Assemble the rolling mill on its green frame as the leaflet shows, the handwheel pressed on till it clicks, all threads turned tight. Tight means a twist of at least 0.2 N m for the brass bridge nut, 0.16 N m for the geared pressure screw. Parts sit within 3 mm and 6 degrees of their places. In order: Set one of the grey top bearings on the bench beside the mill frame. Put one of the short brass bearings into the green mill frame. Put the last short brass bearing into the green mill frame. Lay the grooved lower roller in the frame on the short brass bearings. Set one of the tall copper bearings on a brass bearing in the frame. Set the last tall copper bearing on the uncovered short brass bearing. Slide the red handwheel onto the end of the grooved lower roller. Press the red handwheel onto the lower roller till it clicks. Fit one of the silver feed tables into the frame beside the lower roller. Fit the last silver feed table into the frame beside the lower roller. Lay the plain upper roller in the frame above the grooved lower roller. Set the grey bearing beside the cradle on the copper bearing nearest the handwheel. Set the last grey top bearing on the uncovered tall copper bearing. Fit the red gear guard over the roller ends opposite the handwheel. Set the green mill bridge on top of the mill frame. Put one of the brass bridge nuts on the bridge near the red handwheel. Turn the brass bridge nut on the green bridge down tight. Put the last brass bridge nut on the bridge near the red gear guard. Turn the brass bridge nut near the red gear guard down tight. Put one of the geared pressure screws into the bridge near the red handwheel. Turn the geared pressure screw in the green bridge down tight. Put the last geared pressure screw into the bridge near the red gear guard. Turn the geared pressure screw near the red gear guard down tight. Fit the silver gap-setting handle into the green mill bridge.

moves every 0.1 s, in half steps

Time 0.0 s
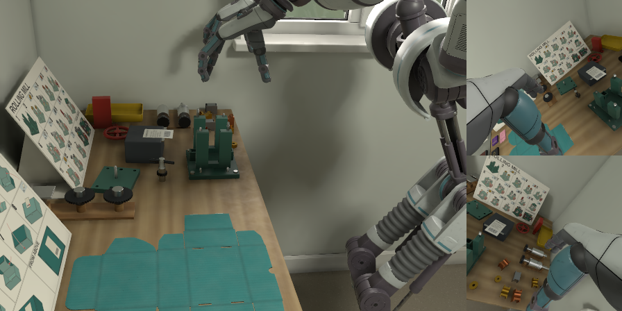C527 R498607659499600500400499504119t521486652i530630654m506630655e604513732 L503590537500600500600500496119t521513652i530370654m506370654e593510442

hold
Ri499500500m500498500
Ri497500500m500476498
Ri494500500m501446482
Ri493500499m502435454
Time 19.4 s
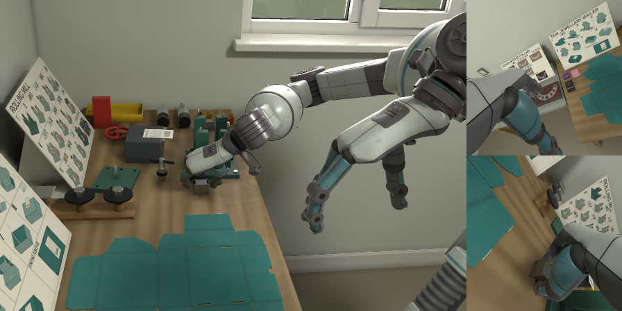C527 R482675550491589545401497487031t521523653i521594654m508555588e565631633 L546590400500600500594500534119t521513652i530370654m506370654e666510346

R500472500i500499500m500500504
R500454500m500500502e490478504
R500442500
R499424498m500500501
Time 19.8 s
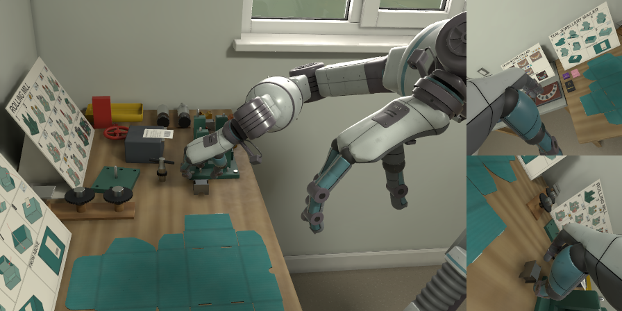C527 R482666550491589545401497486031t521523653i522593654m508554592e563627633 L546590400500600499594500534119t521513652i530370654m506370654e666510347

R500414500
R500404500
R500402500
R500410500
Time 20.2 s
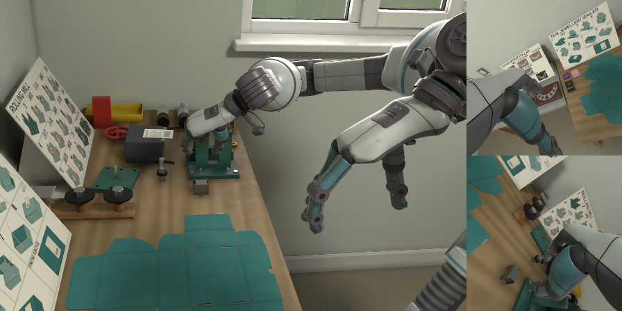C527 R482646550491589545401497486030t521523653i522593654m509554593e559622632 L546590400500600499594500534119t521513652i530370654m506370654e666510347

R500420500e475480490
R499434498
R499446498
R500468500
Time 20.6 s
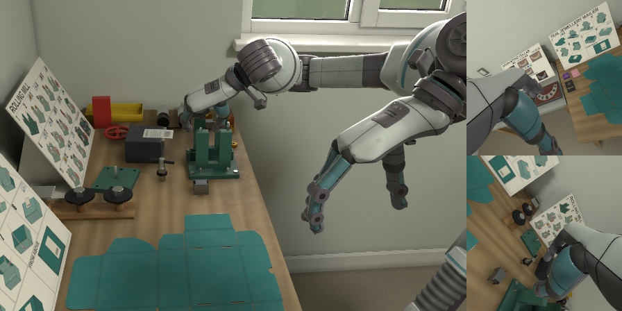C527 R482631550491589545401497487030t521523653i522593654m509554593e554619630 L546590400500600499594500534119t521513652i530370654m506370654e666510347

R500488500
hold
hold
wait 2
Rt500498500i500503501m500500502
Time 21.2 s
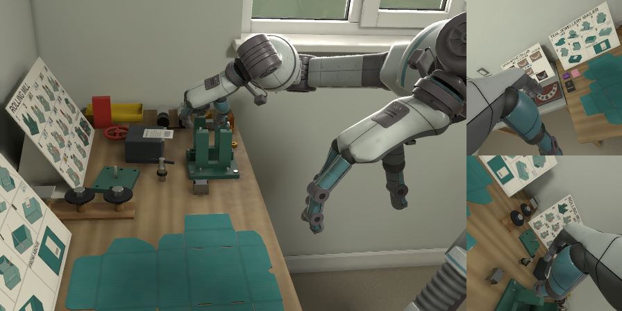C527 R482629550492589545401497487030t521523653i522593654m509554593e553619630 L546590400500600499594500534119t521513652i530370654m506370654e666510347

Rt500489501i502513502m499501517
Rt500476501i506525501m498522545
Rt501472499i509525499m499558555
Rt501477497i508518498m502570538
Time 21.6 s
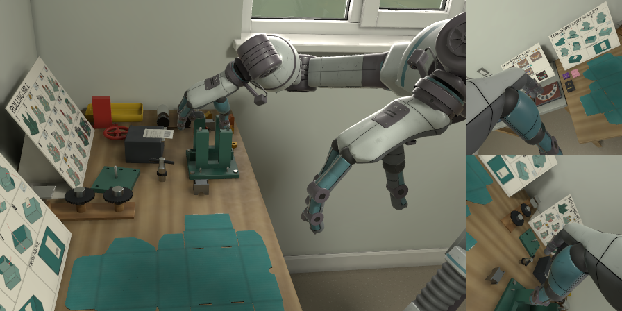C527 R482629550492589545401497487077t521500655i527618656m507578641e553619630 L546590400500600500594500534119t521513652i530370654m506370654e666510347

Rt500486497i506510498m502544513
Ri503507499m502523501
Rm501510500
hold
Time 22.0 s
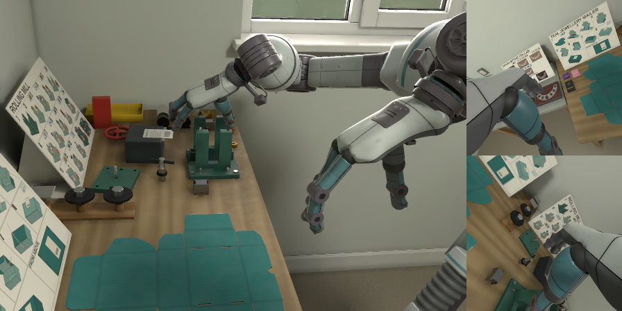C527 R482629550492589545401497487119t521487652i533629654m509628655e553619630 L546590400500600500594500534119t521513652i530370654m506370654e666510347

R498492501t500509502i500494501m500493500
R500476503500502500500t500513502i500490501m500488500
R501458510497504500500t500514501i500488500m500489500e491476502
R499446523497508500500t500512500i501490500m500491500e496448517
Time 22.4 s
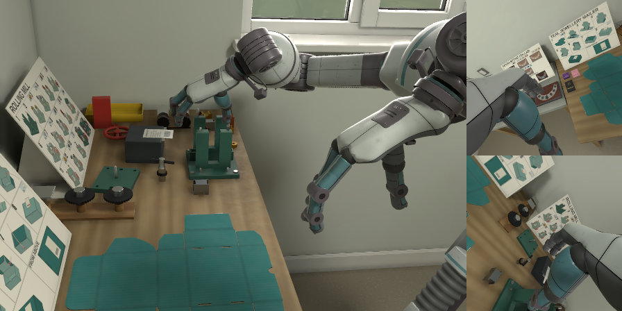C527 R482625551492589545401497488099t521499654i533619655m509619655e552617630 L546590400500600499594500534119t521513652i530370654m506370654e666510347

R499446544497510500500t500510500i501490500m500491500e516418539
R498458571496512501500t500510500i500490500m500490500e546412558
R500480594494516500500t500510500i500490500m500489500e572416570
R497502606492522499500t500510500i500490500m500489500e589404571
